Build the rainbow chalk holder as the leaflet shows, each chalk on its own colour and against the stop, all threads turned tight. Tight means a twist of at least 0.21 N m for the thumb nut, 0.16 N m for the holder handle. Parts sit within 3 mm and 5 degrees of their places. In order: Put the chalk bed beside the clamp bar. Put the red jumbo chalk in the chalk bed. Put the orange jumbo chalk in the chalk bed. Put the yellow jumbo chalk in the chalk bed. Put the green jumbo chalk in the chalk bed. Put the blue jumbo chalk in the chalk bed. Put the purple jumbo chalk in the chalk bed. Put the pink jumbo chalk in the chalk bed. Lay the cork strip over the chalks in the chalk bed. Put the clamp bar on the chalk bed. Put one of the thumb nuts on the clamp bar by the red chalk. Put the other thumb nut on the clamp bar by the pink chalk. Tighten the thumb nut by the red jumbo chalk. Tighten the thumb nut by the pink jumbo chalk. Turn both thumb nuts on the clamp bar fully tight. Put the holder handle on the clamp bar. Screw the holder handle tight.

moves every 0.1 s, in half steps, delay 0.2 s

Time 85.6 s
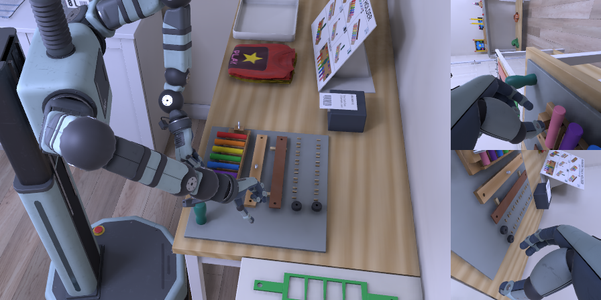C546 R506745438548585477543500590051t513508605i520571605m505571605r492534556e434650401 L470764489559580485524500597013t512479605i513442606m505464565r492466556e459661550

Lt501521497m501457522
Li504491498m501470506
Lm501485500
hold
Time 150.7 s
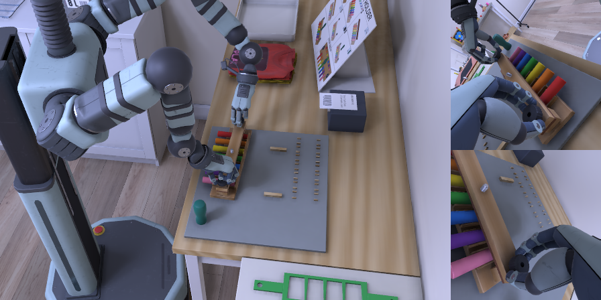C546 R485766480499600500600501509021t513522605i520555605m506556606r492535548e464653458 L499765541500600499538501593020t513477604i520445605m505443605r492464547e461671576

R500496496500584498500e498522564 L496498500500578500500i499506499
R500498496500594498500 L496498500500588500500
R498498496500600498500 L496498500500596500500
R498496496500600498500 L496498498500598500500t502487496i499506498
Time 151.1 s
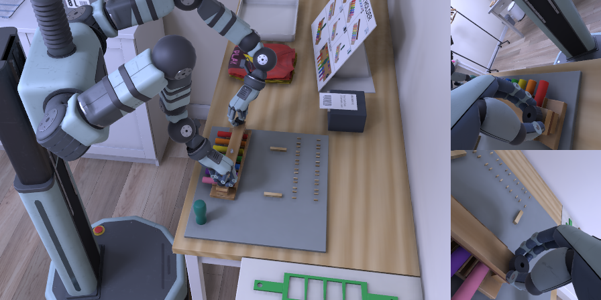C546 R485766480499600500588501453021t513522604i520554605m505556605r492536547e464658472 L499765541500600499582500557021t511478604i520445605m505443605r492464547e465678565

R496496496500600500500 L496498498500598500500
R496496498500598500500t501512497i499496499m500493498 L496498500502596500500t501488497i499505498m500507498e495512418
R496498498500572500500t501505499i499498500m500497499 L496498500502570500500t500494499i500502499m500503499
R496498498500532500500t501500500i500501500m500500499 L496496498500530500500t499500500i500500501m500499500
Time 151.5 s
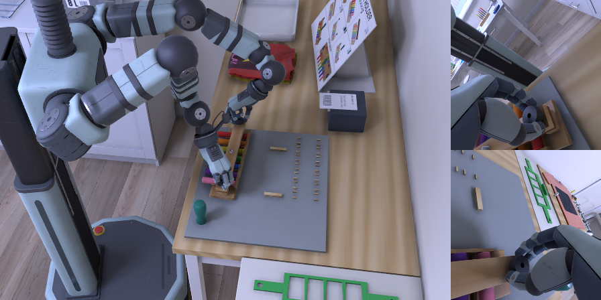C546 R486766479500600500532500405021t513522604i520554605m505556605r492536547e466663476 L499765541500600499599500487021t512478604i520446605m505444605r492464547e465682548

R496496500500502500500t500499500m500501500 L496496500500502500500t499500500i500499500e502512508
R496496500500488500500 L496496502500488498500t499500500m500499500e505514522
R498498500500458500500t500499500i500501500m500501500 L496498502500458498500t499500500i500499500m500499500
R500498500500422500500t500498500i500502500m500502500 L496500500500424500500t500501500i500498500m500498500
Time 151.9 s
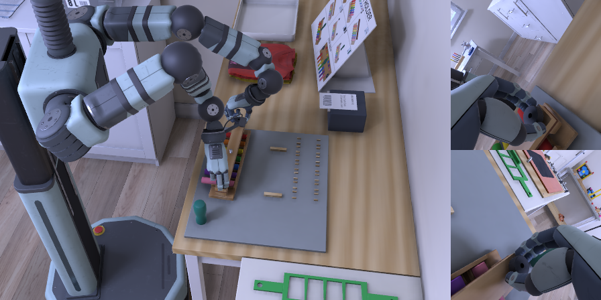C546 R485766479500600500511500401024t513521605i520556605m505558606r492536547e466664476 L499765540500600500594500467024t512480605i520444605m505442605r492464547e465683546

R498498500500404500500t500496500i500504500m500504500 L496498500500406500500t500504500i500495500m500495500r500501501
R498498502500400500500t500496500 L496498500500402500500t501503500i500495500r500501504
R498498500500400500500t500498500r500499502 L498498498500402500500m500498500r500502505
R498500498500402500500i500502500r500499504 L498498498500402500500m500501500r500501505
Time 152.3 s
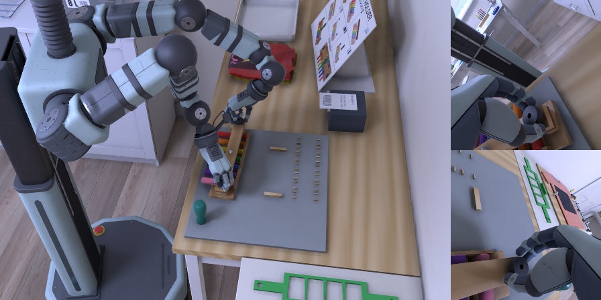C546 R486766479500600500564500423030t513518605i520559605m505561606r492536547e463658475 L499765541500600500597500523030t511482605i520441605m506438605r492465548e466680561

R498500500500410500500r500499505 L498498498500410500500t501500500r500501504
R498498500500420500500t500501500r500499505e507484424 L498498498500422500500r500500503
R498500498500426500500r500499504e499478424 L498498498500430498500
R498500498500432500500m501499499r500500503e493478424 L498498500500434498500
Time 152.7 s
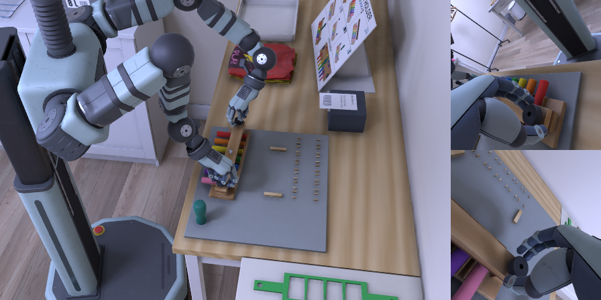C546 R485766480499600500599501483033t513516605i520561605m505562606r492534551e464654463 L499765541500600500559500580032t512483605i520438605m506438605r492466554e462672573

R498498500500436500500e495488414 L498498500500438500500e481478541
R498498502502436500500 L500498500500440500500
R498500502502432502500r500500501 L500498498500434500500
R498500500500426502500 L500498498500428500500
